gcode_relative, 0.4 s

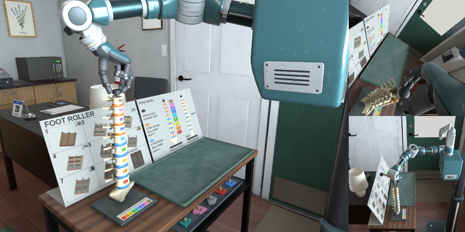R 511 142 404, -1 1 -100, -17 -99 -1, 25, tips 14 27 124, 24 65 126, 6 68 126, -10 43 56, -22 41 51. Base. Camera -90 606 522, 61 -75 -27, -78 -63 -1

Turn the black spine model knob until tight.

G91 G1 X0.1 Y0.4 Z-0.1 A0.0 B0.0 C0.0 S34.5
M100 (thumb) 0.5 -3.2 0.0
M100 (index) -0.1 5.3 0.0
M100 (middle) 0.0 2.8 0.0
M100 (ring) 0.2 -2.6 5.8
M100 (little) -0.2 -1.4 4.3
